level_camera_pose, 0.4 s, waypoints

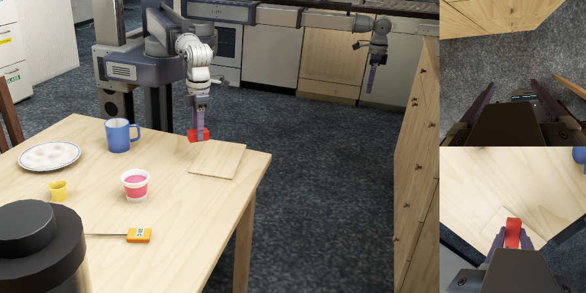R -50 548 1075, -1 100 0, -35 0 94, 29. L 617 548 1531, 0 100 0, -36 0 -93, 80. Camera 1401, 1 48 88, 100 -3 0
R488637519499600500465500594029 L654637633500600500464500407080

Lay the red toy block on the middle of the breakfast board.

R504637528500600500497500600024
